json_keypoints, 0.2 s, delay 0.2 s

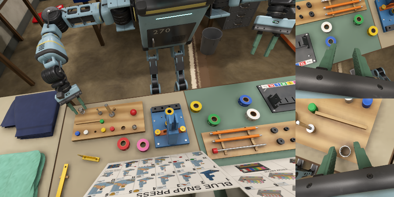R 450 -532 53, 43 24 -87, 49 -87 0, 38. L 448 280 274, 46 -25 -85, -47 -88 1, 36. Base. Camera 876 -165 734, -54 -2 -84, 11 99 -9
{"right": {"points": [398.1, -560.7, 157.1, 435.9, -506.8, 52.7, 464.2, -557.0, 53.0]}, "left": {"points": [392.6, 310.2, 376.1, 434.8, 255.1, 274.3, 461.3, 304.7, 273.9]}, "base": [0.0, 0.0, 0.000]}

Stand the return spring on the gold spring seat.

{"right": {"points": [398.2, -560.7, 157.2, 441.7, -517.1, 52.8, 458.5, -546.8, 53.0]}, "left": {"points": [392.7, 310.2, 376.1, 434.9, 255.0, 274.2, 461.4, 304.6, 273.9]}}
